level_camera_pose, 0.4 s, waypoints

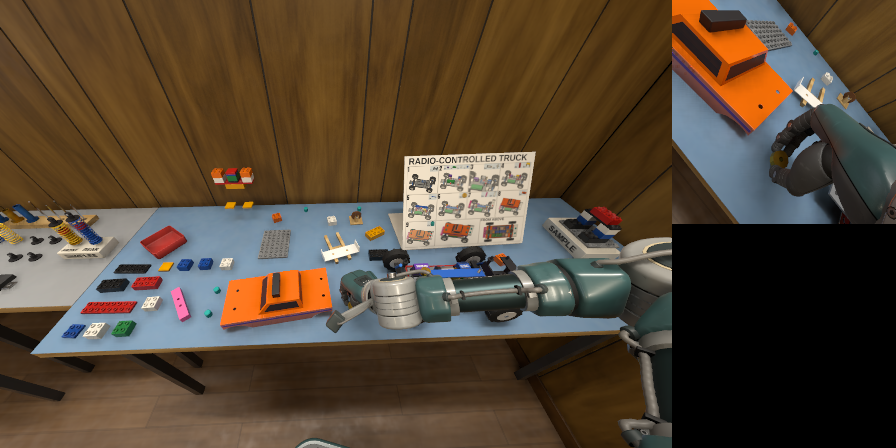R 39 531 282, -2 100 4, -40 -4 92, 15, tips 15 28 124, 25 57 125, 6 61 125, -10 40 59, -21 40 54. Base. Camera 1394, 0 67 74, 100 0 0
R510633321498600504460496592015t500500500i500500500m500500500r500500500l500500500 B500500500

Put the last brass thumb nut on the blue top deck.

R510630321498600503461496592001t502518494i498491496m500492497r500502497l500501499
